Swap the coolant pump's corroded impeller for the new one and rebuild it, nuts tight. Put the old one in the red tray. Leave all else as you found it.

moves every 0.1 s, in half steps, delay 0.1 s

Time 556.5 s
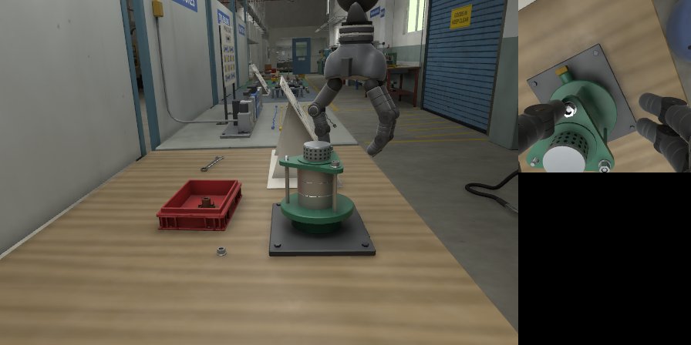C518 R543546423499600501584502446079t500446676i515547678m485547678e591376478

R482502517t500509500
R457500503
R460498476t500499500
R491498451t500496500
R520496451
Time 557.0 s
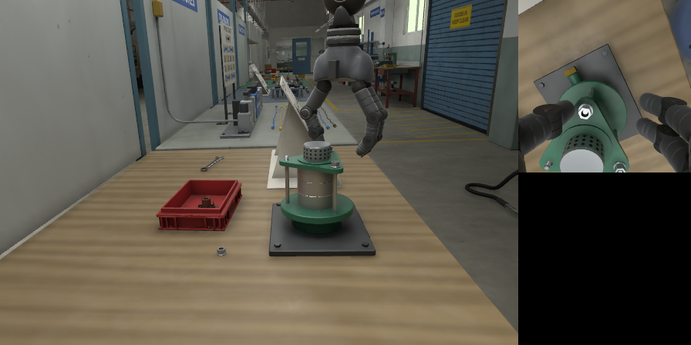C518 R538546424500600500584500445069t500455676i515547678m485547678e589377477

R530496477
R522496503
R512498515
R510500521
R514502526
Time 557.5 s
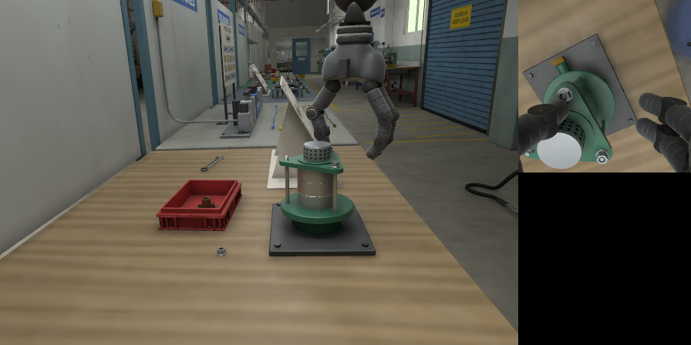C518 R541546419499600500584501446075t500449676i515547678m485547678e588377476

R521502523t500504500
R523504515t500506501
R516504513t500508501
R503504521t500509501
R482502517t500508500
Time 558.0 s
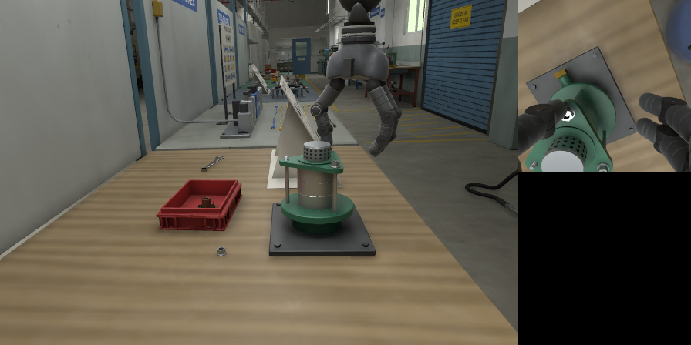C518 R544546425499600500584501445075t500449677i515547678m485547678e592375478

R457500503
R460498476t500498499
R491498451
R520496451t500497500e478516493
R530496477e493512503
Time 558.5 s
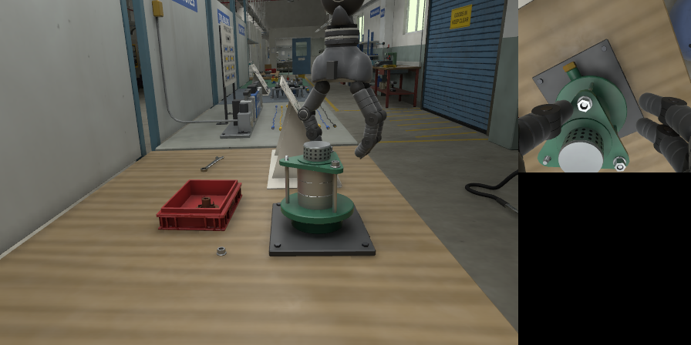C518 R538547421500600500584500445072t500453676i515547678m485547678e587377476

R522496503t500499500
R512498515
R510500521
R514502526t500502500
R521504523
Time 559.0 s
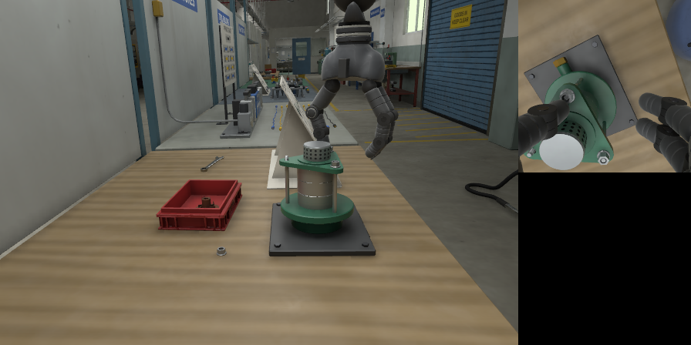C518 R541546420499600500584501446076t500449676i515547678m485547678e589377477

R523504515t500505501
R514504514t500507501
R503504521t500508500
R482502517t500507500
R457500503
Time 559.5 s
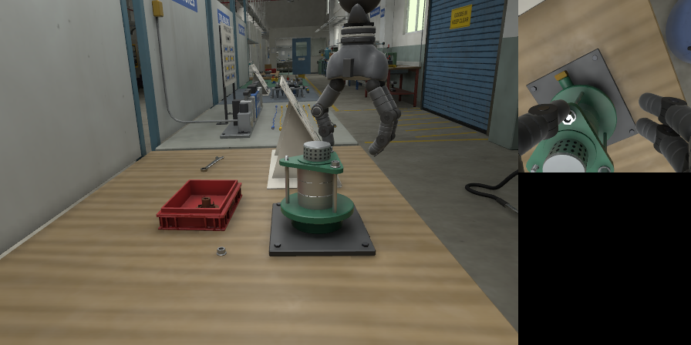C518 R544546425499600500584501445073t500451677i515547678m485547678e592376479

R455498492t500499500
R476498493t500497500
hold
hold
R503496499
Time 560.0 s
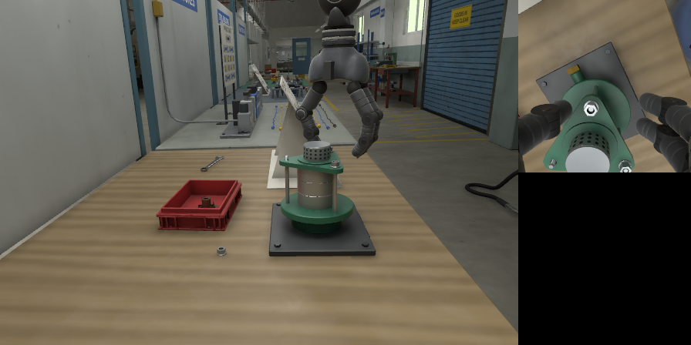C518 R537547425500600500584500445073t500452677i515547678m485547678e589377477

hold
R507498483
R518500454
R526500453
R527498477
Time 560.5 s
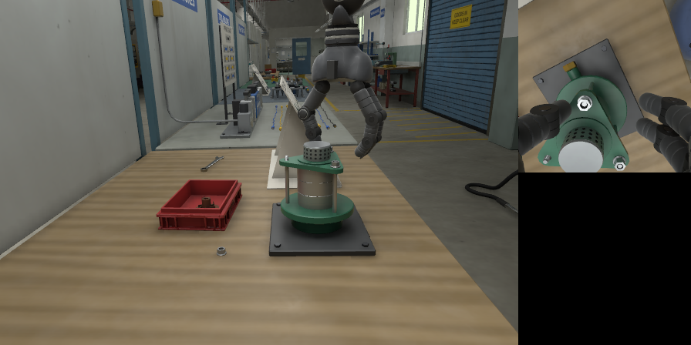C518 R539547420500600500584500445073t500452677i515547678m485547678e586378476

R519496503
R512498515
R510498521
R517500525t500503500
R522500522t500505500
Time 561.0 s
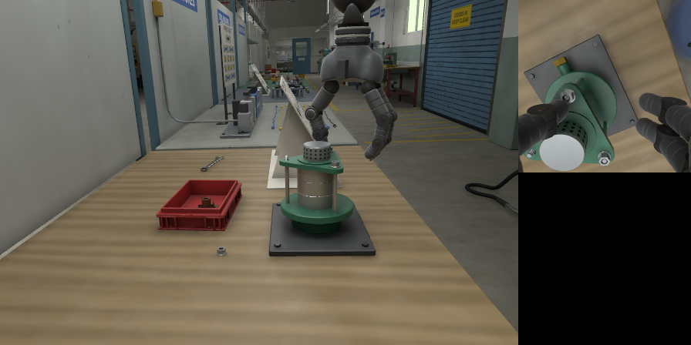C518 R541546420499600500584501446077t500448677i515547678m485547678e588377476

R523502515t500508500
R517502514t500510500
R506502520t500511499
R482500517t500510499
R457498503t500507499
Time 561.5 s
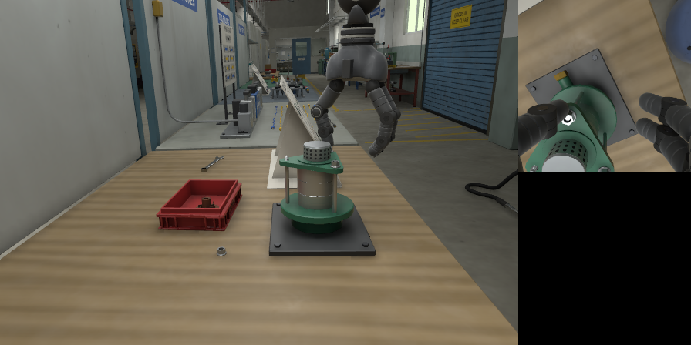C518 R544546425499600500584501445073t500451677i515547678m485547678e592375478

R460498476t500498500
R491500451t500495501e466522490
R520498451
R530496477
R521496504
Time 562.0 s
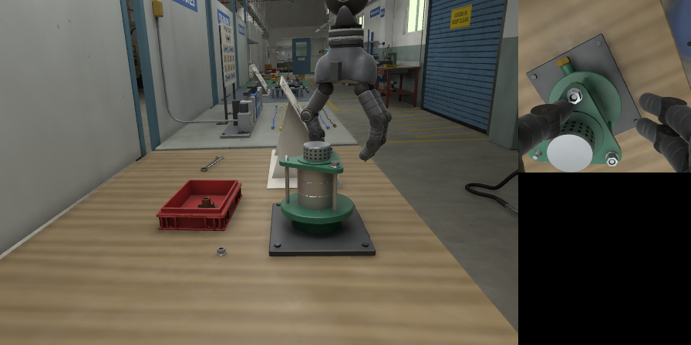C518 R540547418500600500584500445073t500451677i515547678m485547678e587378476

R512498515
R510500521
R515500524t500503500
R521502523
R523502515t500507500
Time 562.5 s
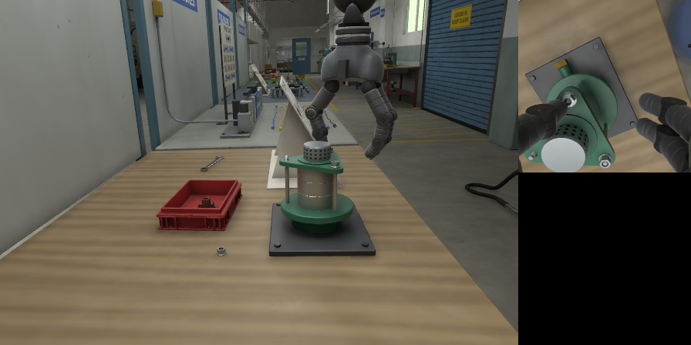C518 R541546421499600500584501446079t500446677i515547678m485547678e589377477

R517502514t500510500
R504502519t500511499
R482500517t500510499
R457498503
R462498477t500498500
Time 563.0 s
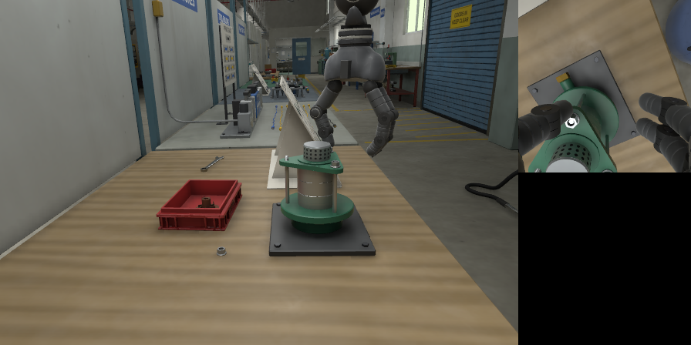C518 R543547426499600500584501445070t500455676i515547678m485547678e591376478

R491500451t500496501
R520498451t500496501
R530496477
R522496503t500499500
R512498515
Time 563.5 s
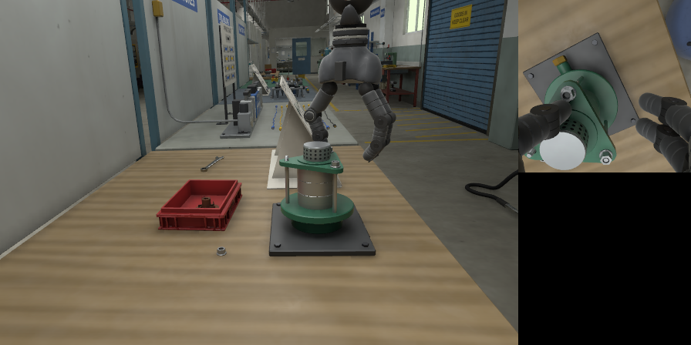C518 R540547418500600500584500445073t500451677i515547678m485547678e587378476

R510500521
R514502526
R521502523t500503500
R523502515t500506500
R516502513t500509500
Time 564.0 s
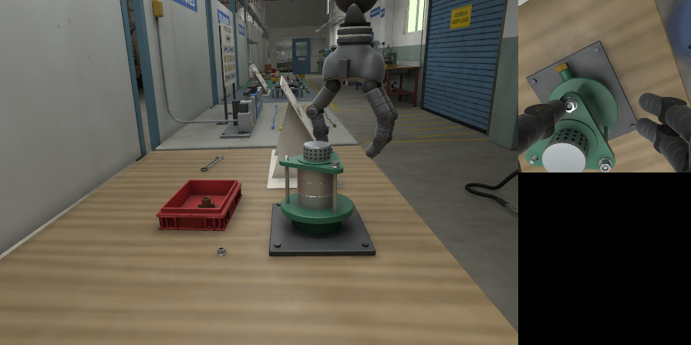C518 R543546423499600501584501446080t500445676i515547678m485547678e591376477

R503502521t500510500
R482502517t500509500
R457500503e477520499
R462498477t500498500
R493498452
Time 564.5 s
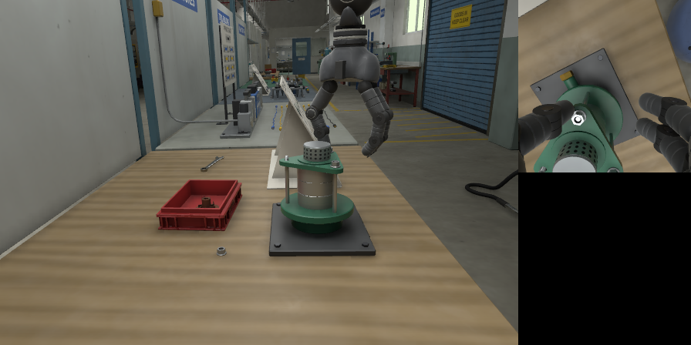C518 R540547426500600500584500445069t500455677i515547678m485547678e590377478

R520498451t500496500
R528496475
R521496502
R512498515
R510500521
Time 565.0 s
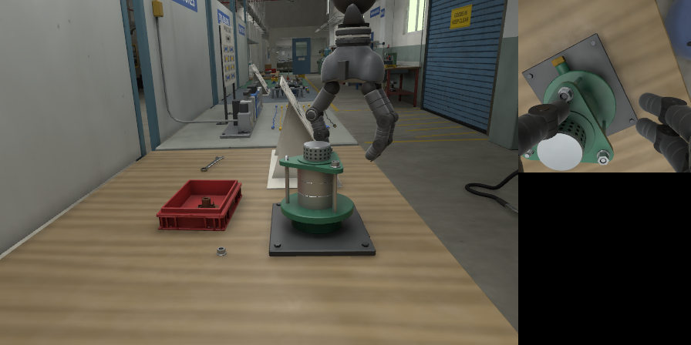C518 R541546418499600500584501446075t500449677i515547678m485547678e588377476

R514502526t500502500
R519502522t500504500
R522504514t500506500
R516502513t500508500
R504502519t500509500
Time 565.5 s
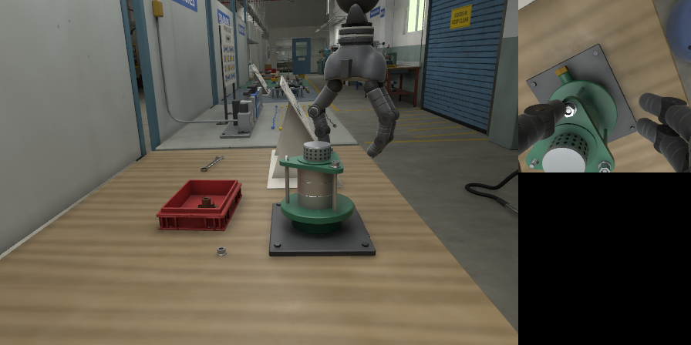C518 R543546423499600501584502446079t500446676i515547678m485547678e590376478

R483502518t500509500
R456500505
R454498494t500499500
R476498493t500496500
hold
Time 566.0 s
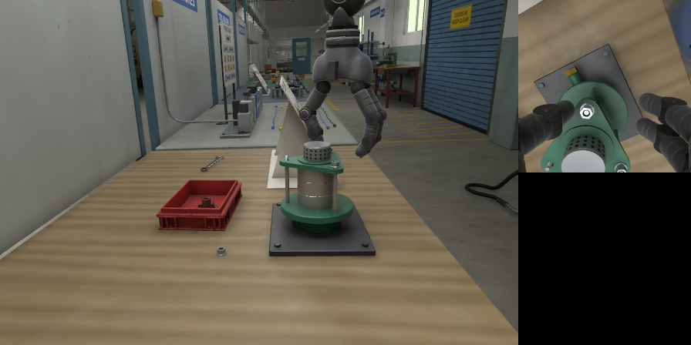C518 R537547425500600500584500445069t500455676i515547678m485547678e589377477

hold
R503496499
R508498484
R520498456
R526498453
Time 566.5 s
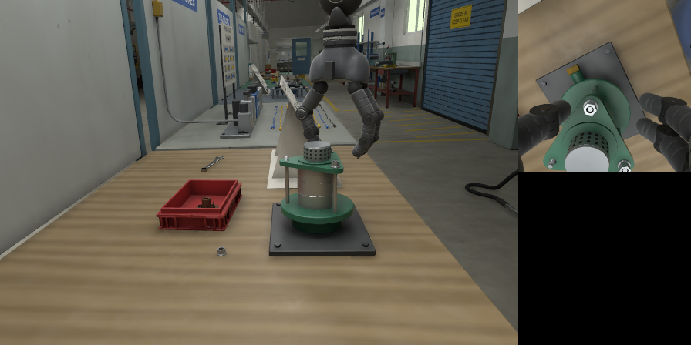C518 R537547424500600500584500445073t500452676i515547678m485547678e588377477

R525498476
R519498503
R512498515
R510498521
R515500524t500504500
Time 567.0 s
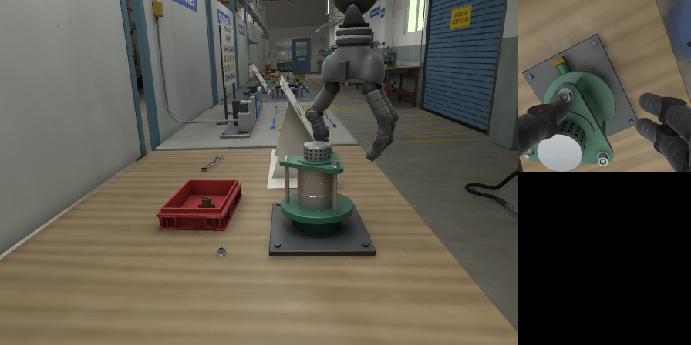C518 R541547419499600500584501446076t500449676i515547678m485547678e587377476

R522500522e508506513
R524502514t500507501
R516504513t500508501
R503504521t500509500
R482502517t500508500
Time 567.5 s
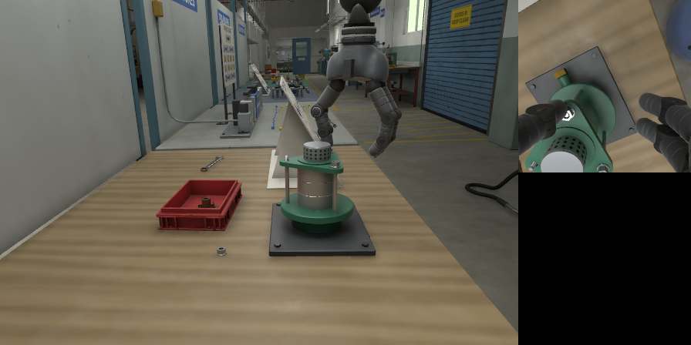C518 R544546424499600501584502445076t500448677i515547678m485547678e591376478

R456500502t500504500
R460498476t500498500
R491498451t500496500
R520498451
R530496477
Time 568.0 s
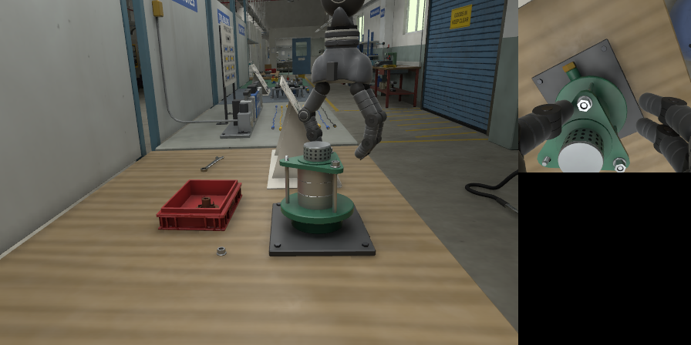C518 R538547420500600500584500445074t500450677i515547678m485547678e586378476

R522496503
R512498515
R510500521
R515502524t500502500
R521502523t500503500
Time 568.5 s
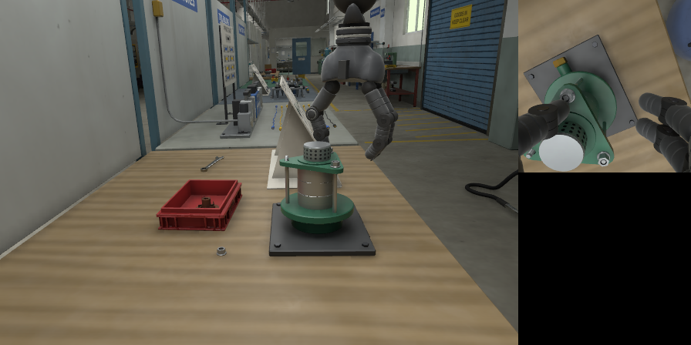C518 R541546420499600500584501446076t500449677i515547678m485547678e588377476

R523504515t500506500
R514504514
R503504521t500508500
R482504517t500506500
R457500503
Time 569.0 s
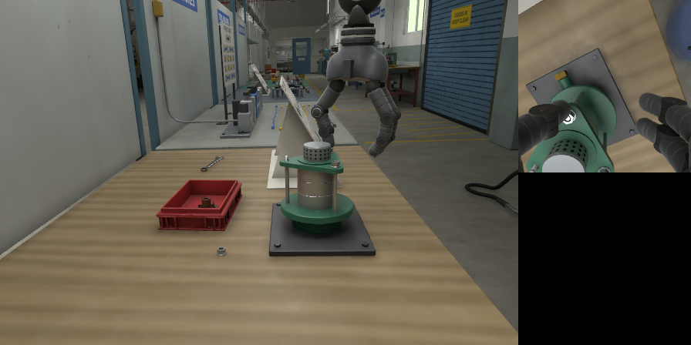C518 R544547426499600500584501445071t500453677i515547678m485547678e591376478

R462496477t500498500
R494496451t500497500e469520489
R521498449
R528498475
R521496504
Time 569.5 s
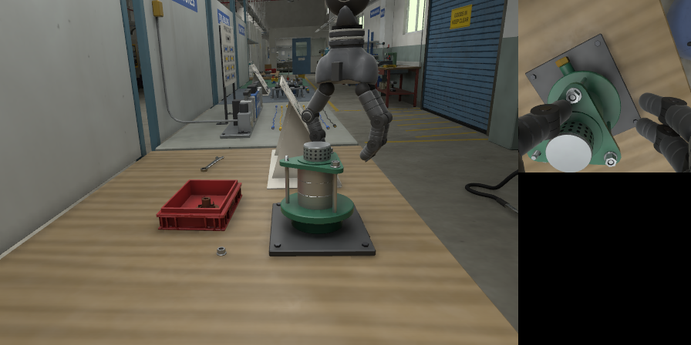C518 R540547419500600500584500445073t500452676i515547678m485547678e586379476

R512498515
R510500521
R515502524
R519502522t500505500
R522504514
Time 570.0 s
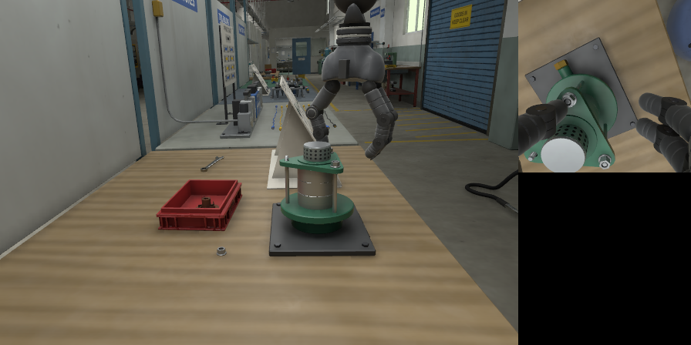C518 R542546421499600500584501446078t500447676i515547678m485547678e589377477

R514504514t500508500
R503504521
R481502518t500506500
R457498503t500502500
R463498476t500498500
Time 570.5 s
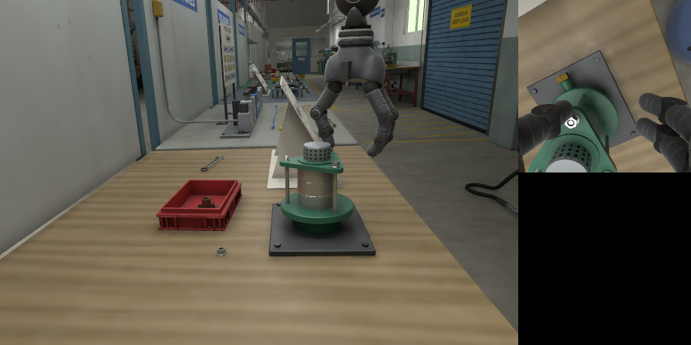C518 R543547426499600500584501445070t500454676i515547678m485547678e591376479

R493498450t500497500
R520498451
R527496477
R521496504t500499500
R512498515
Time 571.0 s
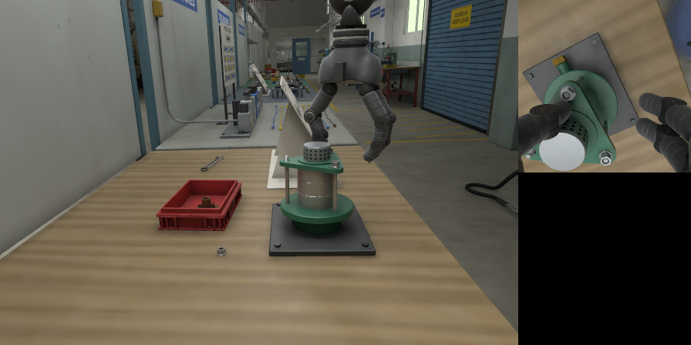C518 R540547418500600500584500445074t500451676i515547678m485547678e586378476

R511500519
R515502522
R518502519t500504501
R520504513t500505501
R513506513t500506501
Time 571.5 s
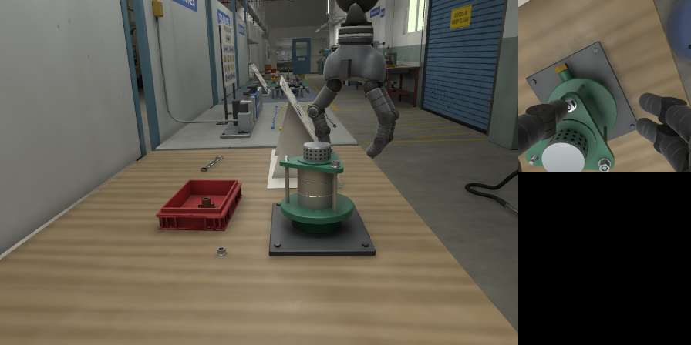C518 R543546422498600501584502446077t500448676i515547678m485547678e590376477

R502506523
R482504520t500505500e494516508
R457500503t500503500
R455496492t500499500
R476496493t500497500
